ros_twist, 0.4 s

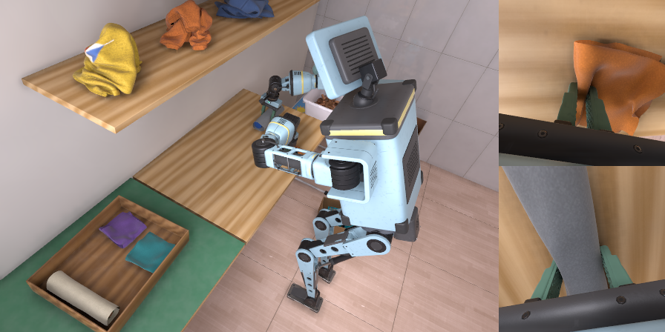R 613 -336 23, 7 0 -100, 100 0 7, 50. L 394 -122 14, -2 -8 -100, -23 -97 8, 13. Base. Camera -6 1126 1149, 31 -65 -69, -85 -51 10

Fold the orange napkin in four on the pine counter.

right_twist: {linear: {x: 0.000, y: 0.000, z: 0.000}, angular: {x: 0.00, y: 0.00, z: 0.00}}
right_gripper: {position: 0.044}
left_twist: {linear: {x: -0.002, y: -0.006, z: 0.000}, angular: {x: -0.03, y: 0.02, z: 0.00}}
left_gripper: {position: 0.002}
cmd_vel: {linear: {x: 0.000, y: 0.000}, angular: {z: 0.000}}
